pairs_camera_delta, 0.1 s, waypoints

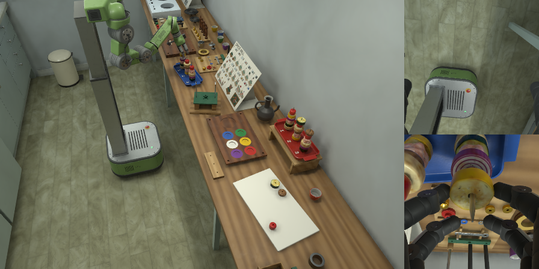R -129 -602 2208, 29 59 75, -37 -66 66, 38, tips 18 -27 147, 18 27 147, -18 20 145, -18 -20 145. L -716 -1012 2602, 0 70 71, 93 -26 26, 126, tips 18 74 147, 18 -74 147, -18 -74 147, -18 74 147. Base. Camera 2141, 0 -70 -71

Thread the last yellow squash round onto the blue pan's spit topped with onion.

R: position x=+0 y=+13 z=+14 rotation rx=+0.1 ry=+0.0 rz=-0.1 grip=-14 thumb thumb_x=+0 thumb_y=+3 thumb_z=-1 index index_x=+0 index_y=-4 index_z=-1 middle middle_x=+0 middle_y=+0 middle_z=+0 ring ring_x=+0 ring_y=+0 ring_z=+0 | L: position x=+0 y=+0 z=+1 rotation rx=+0.0 ry=+0.3 rz=+0.0 | base forward=+0 left=-1 turn_left=+0.0
